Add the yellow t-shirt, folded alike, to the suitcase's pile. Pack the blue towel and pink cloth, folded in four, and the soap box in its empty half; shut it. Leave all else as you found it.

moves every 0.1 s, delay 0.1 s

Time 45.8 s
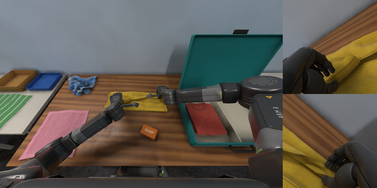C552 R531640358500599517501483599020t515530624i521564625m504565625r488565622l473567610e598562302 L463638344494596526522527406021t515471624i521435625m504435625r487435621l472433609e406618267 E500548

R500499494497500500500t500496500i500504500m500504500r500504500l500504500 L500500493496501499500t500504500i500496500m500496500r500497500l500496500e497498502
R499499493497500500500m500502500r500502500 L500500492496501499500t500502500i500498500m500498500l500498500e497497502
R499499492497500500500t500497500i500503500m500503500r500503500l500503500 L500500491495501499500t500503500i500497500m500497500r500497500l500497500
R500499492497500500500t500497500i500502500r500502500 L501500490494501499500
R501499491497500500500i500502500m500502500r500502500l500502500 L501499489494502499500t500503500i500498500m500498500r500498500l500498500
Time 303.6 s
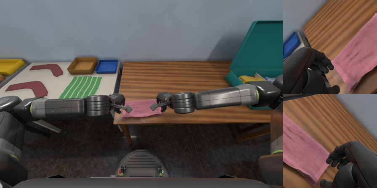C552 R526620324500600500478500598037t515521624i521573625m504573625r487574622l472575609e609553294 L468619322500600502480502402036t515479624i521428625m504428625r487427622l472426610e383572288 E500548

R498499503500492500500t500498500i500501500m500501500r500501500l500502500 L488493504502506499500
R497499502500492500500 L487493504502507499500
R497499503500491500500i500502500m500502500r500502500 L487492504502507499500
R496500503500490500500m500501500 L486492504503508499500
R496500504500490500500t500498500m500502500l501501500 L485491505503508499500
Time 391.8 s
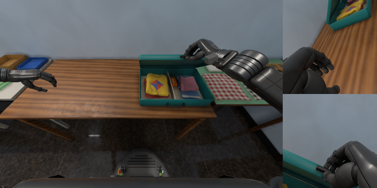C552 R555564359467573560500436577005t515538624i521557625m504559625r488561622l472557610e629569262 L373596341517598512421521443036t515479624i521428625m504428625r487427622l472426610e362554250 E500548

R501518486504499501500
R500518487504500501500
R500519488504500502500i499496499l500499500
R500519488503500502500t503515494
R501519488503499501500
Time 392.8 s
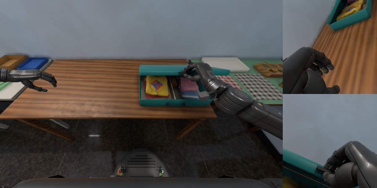C552 R555579347467563570500426567005t515537624i521557625m504558624r487561621l472556610e632572246 L372596341517598513421521443036t515479624i521428625m504428625r487427622l472426610e361554251 E500548

R500520492503499502500e500506488
R500520493503500501500e499507491
R500520494503500501500
R500520494503499501500
R500520495503499501500
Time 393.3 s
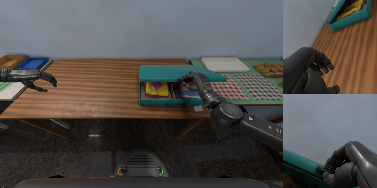C552 R555588342467558575500421562005t514537624i521557625m504559625r487562621l472556610e632576241 L372596341517598513421521443036t515479624i521428625m504428625r487427622l472426610e361554251 E500548

R500520496503499501500t504516494
R500520497503500501500
R500519498503499501500
R500519498503499501500
R500519499502499501500i500498499r500500501
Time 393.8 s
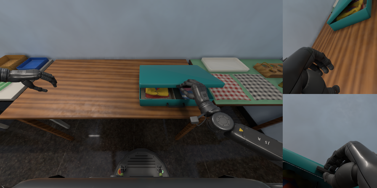C552 R555597339467553578500417556006t515537624i521557625m504559625r487563621l472556610e629584235 L372596341517598513421521443036t515479624i521428625m504428625r487427622l472426610e361554251 E500548

R500518500502500502500
R500517500502500502500t504516494
R500517501503499501500
R500517501503499501500r500500501e492513493
R500516502502499501500e493512495
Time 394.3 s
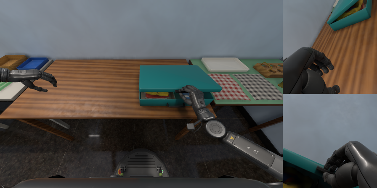C551 R555605336467548582500414551006t515537624i521556625m504559625r487563621l472556610e625592230 L373596342517598513421521443036t515479624i521428625m504428625r487427622l472426610e361554251 E500548

R500516502502499501500
R500515503502499501500i500499500r500501501
R500514503502499501500
R500513504501499501500
R500513504501499501500
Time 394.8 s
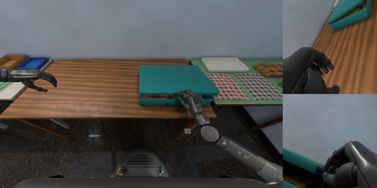C552 R555611335467544583500412547006t515537624i521556625m504559625r487563621l472556610e622596228 L373596342517598513421521443036t515479624i521428625m504428625r487427622l472426610e361554251 E500548

R500512504501499501500
R500511504502499501500r499501501
R500509505t503517494i500498500m501497499r499500501l501499499
R499508505502500500500
R499508505t503516494r500501501
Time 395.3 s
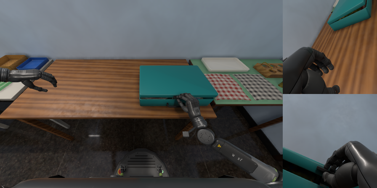C552 R555617335467542584500410545005t515537624i521556625m504559625r487561621l472556609e620599227 L373596342517598513421521443036t515479624i521428625m504428625r487427622l472426610e361554251 E500548

R500507505501500501500i500498499m500497499
R500504505501499501500
Rl500500501
hold
hold
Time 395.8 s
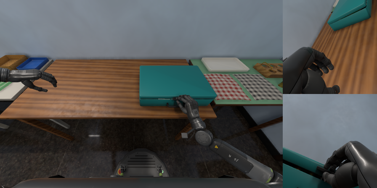C552 R555619334466540585500410543006t515537624i521557625m504559625r487560621l472556610e620599227 L373596342517598513421521443036t515479624i521428625m504428625r487427622l472426610e361554251 E500548

R500500505l500498499
hold
R500501504
R500501503
R500502503
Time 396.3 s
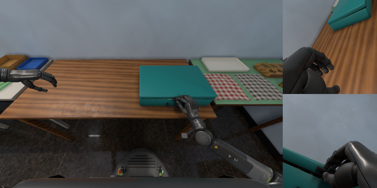C552 R555620334466540585500410543006t515537624i521557625m504559625r487561621l471555609e620599227 L372596341517598513421521443036t515479624i521428625m504428625r487427622l472426610e361554251 E500548

R500501502
R500501501m500496498r500501501l502500500
R500501501
R500501501
R500500501t502511497i500499500m500496499r500499500
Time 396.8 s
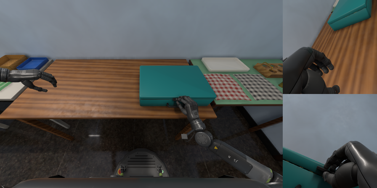C552 R555621333466540585500410543005t516538624i521557625m504560625r487561622l472556610e620599226 L373596341517598512421521443036t515479624i521428625m504428625r487427622l472426610e361554250 E500548

R500500501t501507498m500497499r500498500
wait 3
R500501501r500497499
hold
R500502501l500499500
R500503501
R500504501
hold
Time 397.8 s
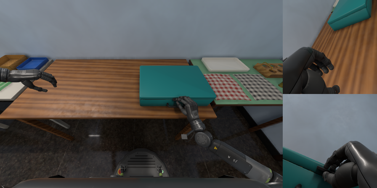C552 R555621333466540585500409542006t516539624i521558626m504561626r487561622l471557610e620600227 L373596341517598513421521443036t515479624i521428625m504428625r487427622l472426610e362554250 E500548

R501504501
hold
Rm500495498l502498499
R500504501
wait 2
R501502501t500503499i500499500m500497499r500498499l501499500
R500500500t500499500i500499500m500499500r500499500l500500501 Lt500501500i500499500m500498500r500499500l500498500
R500499500i500501500m500501500r500501500l500501500
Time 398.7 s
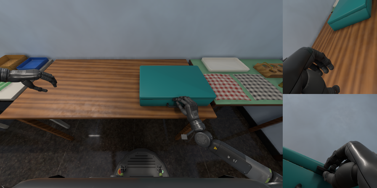C552 R555621333466540585500409542006t516539624i521559626m504561626r487562623l471557610e620599227 L373596341517598512421521443036t515479624i521428625m504427625r487427622l472425610e362554250 E500548

R501498500i500500499l500500499 Lt500503500i500497500m500498500r500497500l500497500
R501498499i500501500m500501500r500501500l501501499 Li500498500
R501498498l501500500 Lt500503500i500497500m500498500r500497500l500498500
R501498496t500494500i500507500m500506500r500505500l500507500
R502498495t500495501i500503500m500502500r501501499l500507500 Lt500502500i500498500m500497500r500498500l501498500
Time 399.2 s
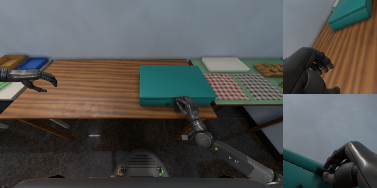C552 R555620332466540585500410543014t515535624i521563626m504565626r487565623l472561609e621598226 L373596341517598512421521443044t515482624i521424625m504424625r487423622l472422610e362554250 E500548

R503498492t500490501i500507500m500506500r501505499l500507500 Lm500498500
R503497491t500495501i500501500m500501500r501500499l501504500 Lt500503500i500498500m500498500r500498500l500497500
R503497489t500492500i500506500m500506500r500505500l501508500
R503496490t500498500i500501500m500500499r499500500l501503500 Lt500503500i500497500m500498500r500498500l500498500
R503496490t500494500i500506500m500505500r500505500l500506500 Lm500498500
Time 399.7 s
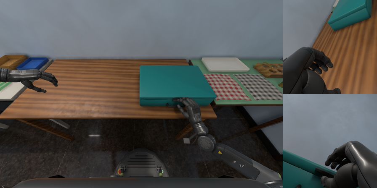C552 R556619327466540585500410543027t515526625i521568626m504569625r487568622l473570610e623595224 L373596341517598512421521443050t514486624i521421625m504421625r487421622l472418610e362554250 E500548

R503494492t500498500i500501500m501500500r500501500l500501500 Lt501502500i500498500m500497500r500497500l500498500
R504494493499500500500t500493500i500506500m500506500r501506500l500506500 Li500498500
R505492494t500498500i500501500m500501500r500501500l500501500 Lt500502500i500498500m500498500r501497500l500498500
R507490494498500500500t500494500i500506500m500505500r500506500l500506500
R507488495t500499500i500501500m500501500r500501500l500501500 Lt500502500i500498500m500498500r500498500l500498500
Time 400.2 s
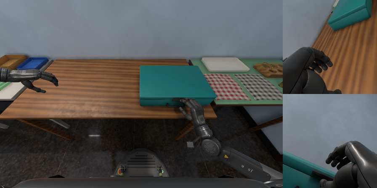C552 R558616324466541585500410544038t515521625i521573626m504574626r487574622l472575610e626589222 L373596341517598512421521443055t515488624i521418625m504418625r488417622l472415610e362554250 E500548

R507487495497500500500t500494500i500506500m500506500r500506500l500506500 Lt500502500i500498500m500498500
R507486496497500500500t500499500i500501500m500501500r500501500l500501500 Lt500502500m500498500r500498500l500498500
R507485497497500500500t500494500i500506500m500505500r500506500l500506499 Lt500503500i500498500m500498500r500498500l500498500
R507485497497501500500t500498500i500501500m500501500r500501500l500501499 Lm500498500r500498500
R507484498497501500500t500493500i500506500m500506500r500506500l500506500 Lt500503500i500497500m500498500r500498500l500499500
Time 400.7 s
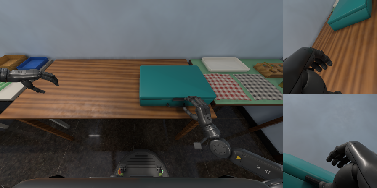C552 R561609321466545583500412548050t515515625i521579626m504579626r487580622l472581609e631576224 L373596341517598512421521443061t515491624i521415625m504415625r487414622l472412610e362554250 E500548

R507485498497500500500t500499500i500501500m500501500r500501500l500501500 Lm500498500l501499500
R507486499t500494500i500506500m500506500r500506500l500506500 Lt500502500i500497500m500498500r500498500l501498499
R506486499498500500500t500498500i500502500m500502500r500502500l500502500 Lm500498500r500498500
R506487499498500500500t500493500i500507500m500507500r500507500l501506499 Lt500502500i500498500m500497500r500497500l500497499
R505487499497500500500t500497500i499503500m500503500r500503500l501502500 Lt500502500m500498500l499496499
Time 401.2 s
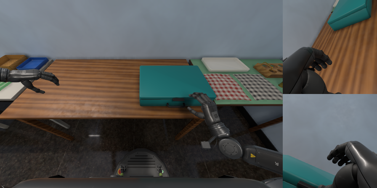C552 R564602320466549580500415552064t515507625i521587626m504587626r487587622l473589609e635557235 L373596341517598513421521443068t515494624i521412625m504411625r487411622l473411609e361554250 E500548

R504488500t500494499i499506499m500506499r500506500l501503499e496453544 Lt500503500i500498500m500498500r500498500l499495498
R504488500498500500500l500503499
R505489500t500495500i500504500m500504500r500504500l499504498 Lt500503500i499497500m500497500r500498500l500497499
R505489499498500500500t500498500l500502500 Lm500498500
R505490499t500497500i500502500m500502500r500503500l500503499 Lt500503500i500498500m500497500r500497500l499495498
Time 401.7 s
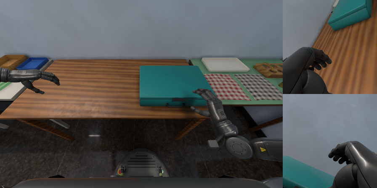C552 R566597319466552579500416555076t515502624i521592626m504592625r487592622l472593608e633538251 L373596341517598512421521443075t515498624i521408625m504408625r487408622l473407608e362554250 E500548

R504491500i500502500m500502500 Li500498500
R504493501499501500500 Lt500502500i500498500m500498500r500497500
R503494500
R502496500 Lm500499500r500499500
hold
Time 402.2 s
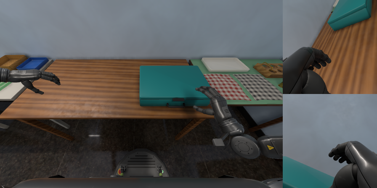C552 R567594319467553578500417556079t515500624i521594626m504594625r487594622l472595607e631531253 L373596341517598512421521443079t515500624i521406625m504406625r487405622l473407608e362554250 E500548

hold
hold
hold
hold
hold
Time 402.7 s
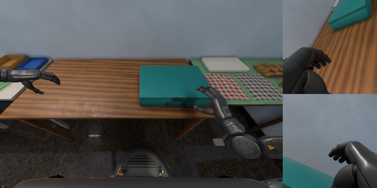C552 R567594319467553578500417556079t515500624i521594626m504594625r487594622l472595607e631531253 L373596341517598512421521443079t515500624i521406625m504406625r487405622l473407608e362554250 E500548

hold
hold
hold
hold
hold
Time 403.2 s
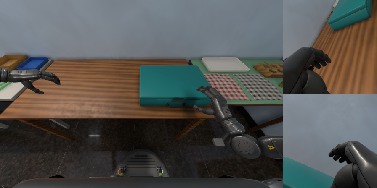C552 R567594319467553578500417556079t515500624i521594626m504594625r487594622l472595607e631531253 L373596341517598512421521443079t515500624i521406625m504406625r487405622l473407608e362554250 E500548

done
